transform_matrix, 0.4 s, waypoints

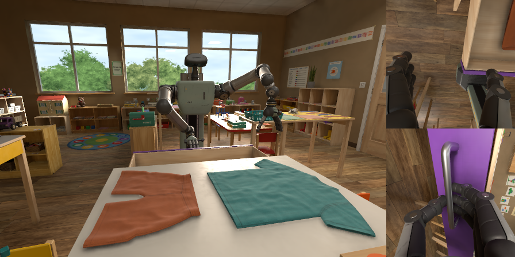R 414 -66 705, 89 1 -45, 45 2 89, 5, tips 0 -14 144, 23 9 147, 0 9 147, -23 9 147. L 541 399 885, 0 0 -100, 0 -100 0, 126, tips 0 76 145, 23 -74 147, 0 -74 147, -23 -74 147. Base. Camera 1619 -282 1167, -96 17 -23, 17 99 0
right matrix: -0.017 0.450 0.893 0.414 1.000 0.016 0.010 -0.066 -0.010 0.893 -0.451 0.705; gripper: 0.005; thumb: 0.000 -0.014 0.144; index: 0.023 0.009 0.147; middle: 0.000 0.009 0.147; ring: -0.023 0.009 0.147
left matrix: 1.000 -0.001 -0.002 0.541 -0.001 -1.000 -0.001 0.399 -0.002 0.001 -1.000 0.885; gripper: 0.126; thumb: 0.000 0.076 0.145; index: 0.023 -0.074 0.147; middle: 0.000 -0.074 0.147; ring: -0.023 -0.074 0.147
base: 0.000 0.000 0.000

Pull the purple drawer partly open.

right matrix: -0.019 0.454 0.891 0.426 1.000 0.019 0.011 -0.066 -0.011 0.891 -0.455 0.707; gripper: 0.000; thumb: 0.000 0.010 0.131; index: 0.023 -0.005 0.140; middle: 0.000 -0.005 0.140; ring: -0.023 -0.005 0.140
left matrix: 1.000 0.000 -0.001 0.540 0.000 -1.000 0.000 0.399 -0.001 0.000 -1.000 0.885
